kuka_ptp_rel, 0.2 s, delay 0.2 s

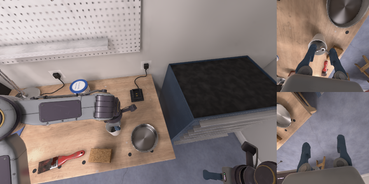R joints 165 44 46 133 69 -46 -12, 270 -229 263, 0 0 -100, 0 -100 0, 72. L joints 131 25 50 108 59 -29 -79, 378 164 160, 0 0 -100, -92 -39 0, 33. Torso joints 539. Base. Camera 229 19 690, 54 15 -83, 26 -96 0

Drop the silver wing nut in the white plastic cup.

R: PTP_REL {A1 -0.04, A2 -0.02, A3 0.06, A4 0.04, A5 -0.07, A6 0.00, A7 0.12}
L: PTP_REL {A1 0.05, A2 2.37, A3 -1.82, A4 1.09, A5 -0.29, A6 1.37, A7 -1.89}
L: GRIP(0.2)
